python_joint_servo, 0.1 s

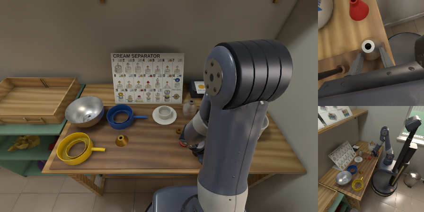R joints -10 29 131 -55 41 -31, 291 -83 31, -1 -55 -83, -100 0 1, 44. Torso joints 436. Base. Head 0 48. Camera 19 154 680, 67 0 -74, 0 -100 0
arm.servo_j([-0.168, 0.509, 2.290, -0.967, 0.718, -0.541])
arm.gripper.move(0.044)
torso.move(0.436)
base.move(0.000, 0.000, 0.000)
head.move(0.003, 0.837)

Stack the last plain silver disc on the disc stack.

arm.servo_j([-0.115, 0.511, 2.293, -1.018, 0.704, -0.544])
head.move(0.004, 0.837)
